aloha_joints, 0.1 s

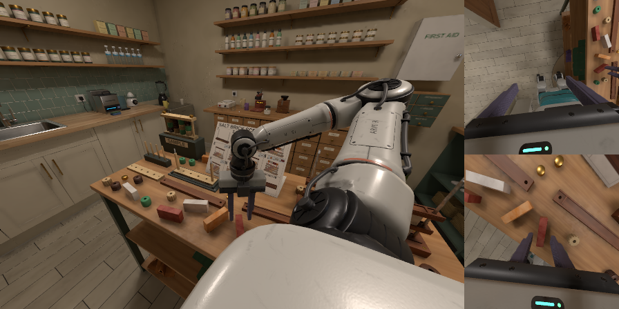R joints 36 116 -46 138 -80 70 88, 247 -407 103, 0 0 -100, -86 -51 0, 47. L joints 162 10 -126 67 -21 108 -135, 363 85 492, 0 0 -100, 0 -100 0, 128. Torso joints 388. Base. Head -63 29. Camera 111 -81 524, 40 -78 -48, -89 -45 0
[2.819, 0.166, -2.202, 1.173, -0.375, 1.882, -2.361, 1.00, 0.631, 2.027, -0.803, 2.401, -1.400, 1.222, 1.536, 0.37, 0.388, 0.000, 0.000, 0.000, -1.099, 0.500]

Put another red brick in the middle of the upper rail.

[2.818, 0.165, -2.202, 1.172, -0.375, 1.882, -2.361, 1.00, 0.602, 2.005, -0.840, 2.400, -1.455, 1.182, 1.564, 0.37, 0.388, 0.000, 0.000, 0.000, -1.098, 0.500]
